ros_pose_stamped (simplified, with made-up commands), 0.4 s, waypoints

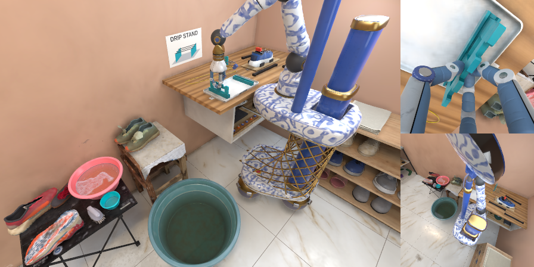R 347 272 910, 0 -3 -100, -1 100 -3, 2, tips 0 -12 146, 5 6 145, -5 5 145. Base. Camera -352 1008 1409, 59 -49 -64, -67 -74 -5
pose: {position: {x: 0.3466, y: 0.2718, z: 0.9098}, orientation: {x: 0.004, y: -1.000, z: 0.013, w: 0.000}}
gripper: {position: 0.0018}
thumb: {thumb_x: 0.0000, thumb_y: -0.0121, thumb_z: 0.1456}
index: {index_x: 0.0050, index_y: 0.0056, index_z: 0.1450}
middle: {middle_x: -0.0046, middle_y: 0.0054, middle_z: 0.1454}
base: {forward: 0.0000, left: 0.0000, turn_left: 0.000}

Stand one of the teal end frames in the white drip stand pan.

pose: {position: {x: 0.3466, y: 0.2719, z: 0.9100}, orientation: {x: 0.003, y: -1.000, z: 0.013, w: 0.002}}
gripper: {position: 0.0000}
thumb: {thumb_x: 0.0000, thumb_y: -0.0132, thumb_z: 0.1457}
index: {index_x: 0.0060, index_y: 0.0056, index_z: 0.1451}
middle: {middle_x: -0.0048, middle_y: 0.0065, middle_z: 0.1455}
